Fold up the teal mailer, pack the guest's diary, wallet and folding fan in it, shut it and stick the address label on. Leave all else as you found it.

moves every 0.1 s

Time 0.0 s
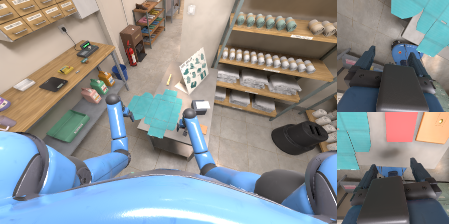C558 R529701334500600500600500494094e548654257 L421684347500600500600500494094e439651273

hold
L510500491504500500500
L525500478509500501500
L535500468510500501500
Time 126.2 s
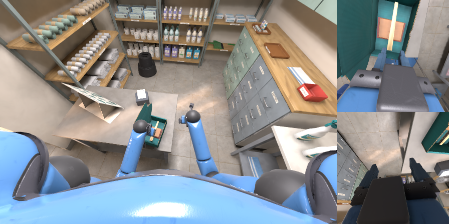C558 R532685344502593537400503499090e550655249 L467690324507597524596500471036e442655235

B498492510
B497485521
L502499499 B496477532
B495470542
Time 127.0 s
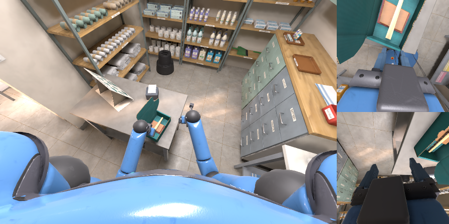C558 R532685344502593537400503499090e552655250 L468690324508597525596500471036e445655233

B492449570
B493449571
B493450570
B493452567
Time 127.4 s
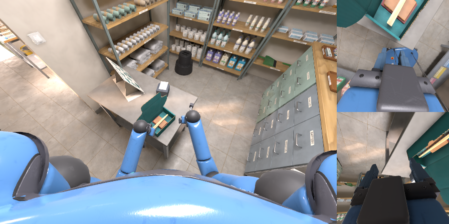C558 R531685345502593537400503499090e550655250 L467690324507597525596500471036e442655236

B493456561
B493462554
B494467547
B495473538
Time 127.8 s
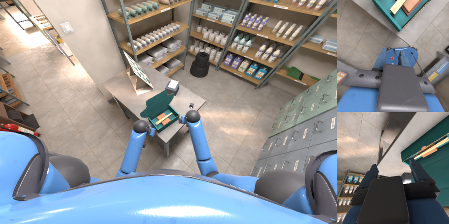C558 R531685344502593537400502499090e551655250 L467690324507597525596500471036e443655234

B496481527
B498489516
R498500501 B500495508
B501494509
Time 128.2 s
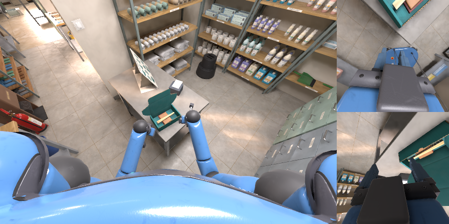C558 R531685345502593537400502499090e550655250 L467690324507597525596500471036e441655236

B502486519
B504476532
B506468544
B508461553
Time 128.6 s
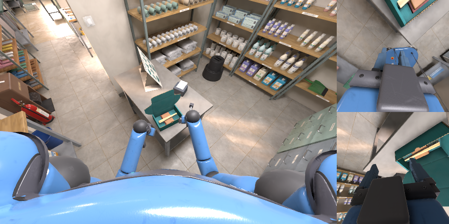C558 R532684345503593537400503499090e552655249 L468690324508597525596500471036e444655236

B510454562
B512450569
B513448573
B513447575
